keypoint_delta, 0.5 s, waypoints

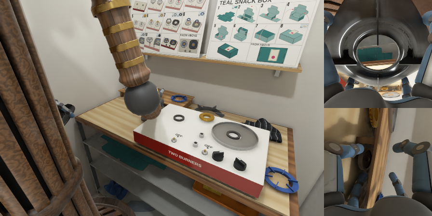R -60 490 1080, -3 30 95, 70 -67 23, 103, tips 0 -60 179, 62 0 178, 0 62 179, -63 0 179. L -562 415 666, 12 98 13, -99 12 -5, 195, tips 0 126 167, 127 0 167, 0 -127 167, -127 0 167. Base. Camera 1362, -1 47 88, 100 1 0

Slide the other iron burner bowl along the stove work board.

R504501501499501501503492500t500498500i500500500m500500499r499500500 L500499500500501500500500500t495458511i434500513m501566512r562499512 B500500500
